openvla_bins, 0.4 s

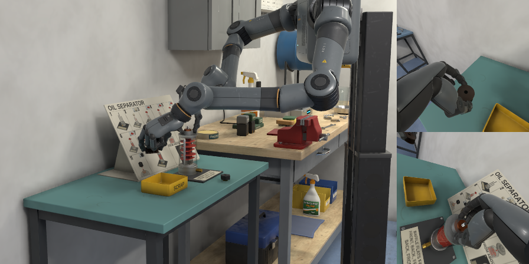R -39 -9 1958, -1 99 15, -97 3 -23, 32, tips 16 21 123, 26 71 125, 6 69 125, -14 43 56. L -139 48 1613, -21 77 60, 86 -15 48, 21, tips 17 -21 123, 26 -72 125, 6 -45 63, -14 -43 56. Base. Camera 502, 0 -98 -17

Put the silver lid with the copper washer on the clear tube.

132 103 123 128 128 128 175 128 117 128 129 139 128 128 142 127 128 126 134 128 128 128 128 128 128 16 128 128 128 128 128 128 128 128 128 128 128 128 128 128 128
